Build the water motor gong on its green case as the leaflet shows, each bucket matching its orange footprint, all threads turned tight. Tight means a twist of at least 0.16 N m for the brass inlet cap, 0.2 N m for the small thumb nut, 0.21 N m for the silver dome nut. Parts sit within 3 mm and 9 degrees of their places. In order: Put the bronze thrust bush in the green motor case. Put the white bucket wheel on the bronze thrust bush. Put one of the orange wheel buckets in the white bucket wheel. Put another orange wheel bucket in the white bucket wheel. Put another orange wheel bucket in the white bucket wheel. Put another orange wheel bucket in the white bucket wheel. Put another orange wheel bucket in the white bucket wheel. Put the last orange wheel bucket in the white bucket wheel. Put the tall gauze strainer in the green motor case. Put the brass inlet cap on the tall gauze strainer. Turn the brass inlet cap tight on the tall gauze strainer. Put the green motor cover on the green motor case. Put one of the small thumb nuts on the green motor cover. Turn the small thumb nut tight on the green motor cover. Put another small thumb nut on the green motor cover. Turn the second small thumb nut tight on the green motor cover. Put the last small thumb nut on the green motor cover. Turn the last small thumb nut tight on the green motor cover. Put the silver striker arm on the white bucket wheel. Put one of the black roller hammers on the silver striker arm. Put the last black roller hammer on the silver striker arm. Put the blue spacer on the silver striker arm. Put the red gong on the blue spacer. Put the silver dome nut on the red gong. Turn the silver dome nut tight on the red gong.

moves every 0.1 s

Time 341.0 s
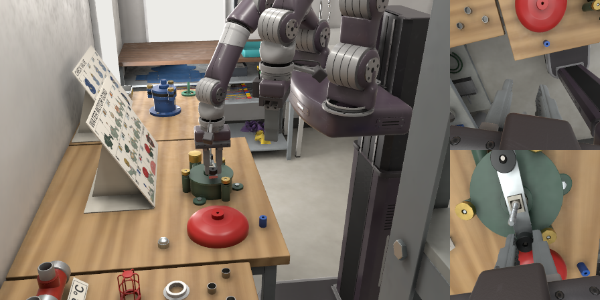C526 R495652530501600501599499512022e525544565 L530600475500600500528500596035e570500512

R499502501500505501500
R499499501
R500499501500501500500
hold
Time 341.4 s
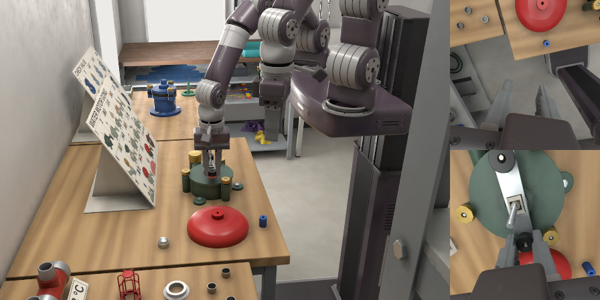C526 R495653530500600502600500507022e525544565 L530600475500600500528500596035e570500512

hold
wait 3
R500499502
hold
hold
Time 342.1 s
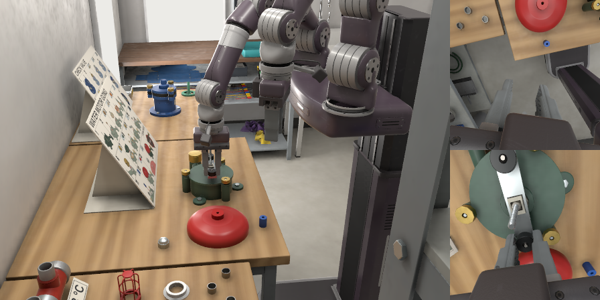C526 R494653530500600501600500507022e525544565 L530600475500600500528500596035e570500512

hold
R501499501500500500512
hold
hold
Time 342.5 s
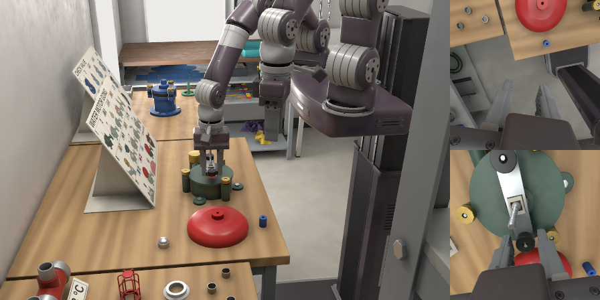C526 R494653530500600502600500507034e525544565 L530600475500600500528500596035e570500512

hold
R501493501 L501505504
R501483501 L500515508
R505471504500499500500 L500529513
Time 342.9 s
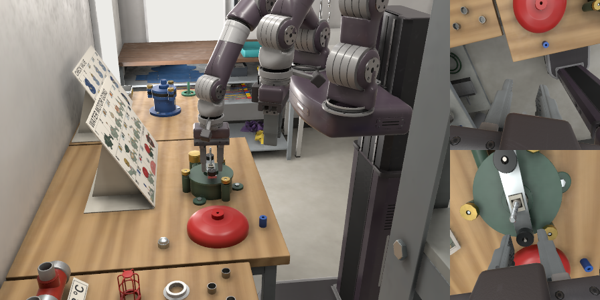C526 R495648530500600501600500507034e526542566 L530605477500600500528500596035e568500511

R511461508500496500500 L499544517499502500500
R520460516500491500500 L499553520499504500500
R529466525500486500500 L499557520500505501500
R535475535500482499500 L499560520500505501500
